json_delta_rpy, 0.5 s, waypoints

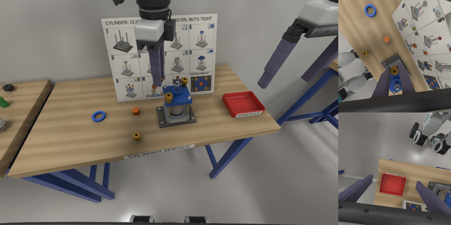R 455 -313 196, 0 0 -100, -21 98 0, 128. L 498 35 163, -1 0 -100, 98 -21 -1, 24. Base. Head 0 50. Camera 147 0 424, 64 1 -77, 1 -100 0

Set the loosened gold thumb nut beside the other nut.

{"right": {"position": {"x": 0.0, "y": 0.2, "z": 0.1}}, "left": {"position": {"x": -34.8, "y": 49.3, "z": -44.5}, "rotation": {"roll": -0.3, "pitch": 0.0, "yaw": -65.6}, "grip": 0.00}, "base": {"forward": -0.1, "left": 0.0, "turn_left": 0.0}}
